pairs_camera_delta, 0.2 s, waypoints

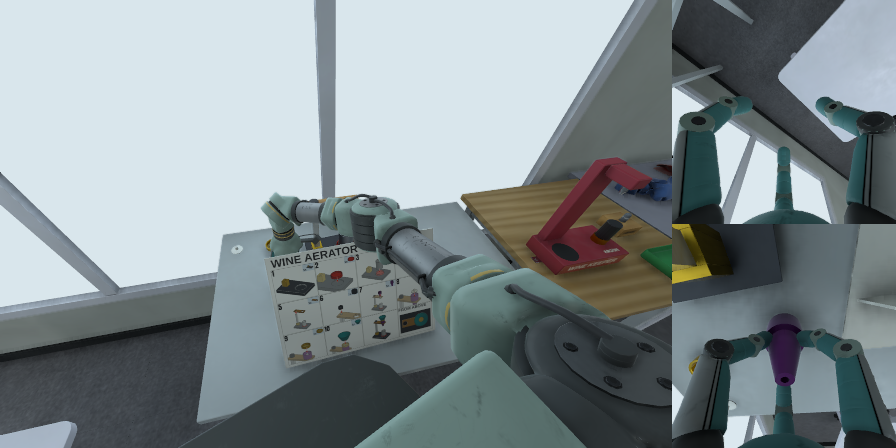R -146 135 835, 0 72 69, -40 63 -66, 31, tips 0 -23 146, 21 13 146, -19 11 146. L -665 241 340, 0 71 70, -7 70 -71, 81, tips 0 48 146, 42 -24 147, -42 -25 147. Base. Head -29 44. Camera 689, 0 -72 -69

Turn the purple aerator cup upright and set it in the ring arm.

R: position x=+0 y=+0 z=+0 grip=-15 thumb thumb_x=+0 thumb_y=+15 thumb_z=-6 index index_x=-18 index_y=-11 index_z=-9 middle middle_x=+19 middle_y=-10 middle_z=-10 | L: position x=+0 y=+0 z=+0 grip=+1 thumb thumb_x=+0 thumb_y=+0 thumb_z=+0 index index_x=+0 index_y=+0 index_z=+0 middle middle_x=+0 middle_y=+0 middle_z=+0 | base forward=+0 left=+0 turn_left=+0.0 | head pan=+0.2 tilt=+0.0
